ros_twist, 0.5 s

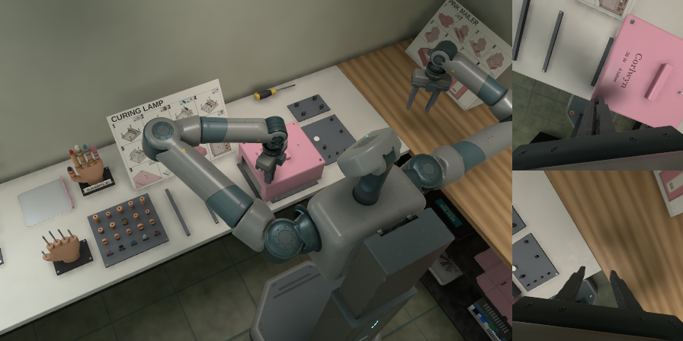R 384 -559 188, 0 0 -100, -62 -79 0, 60. L 380 87 136, -1 0 -100, 51 -86 0, 8. Base. Camera -354 589 1464, 49 -30 -82, -47 -88 4

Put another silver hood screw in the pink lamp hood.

right_twist: {linear: {x: 0.000, y: 0.000, z: 0.000}, angular: {x: 0.00, y: 0.00, z: 0.00}}
right_gripper: {position: 0.060}
left_twist: {linear: {x: -0.001, y: 0.001, z: -0.015}, angular: {x: -0.01, y: 0.00, z: 0.02}}
left_gripper: {position: 0.000}
cmd_vel: {linear: {x: 0.000, y: 0.000}, angular: {z: 0.000}}
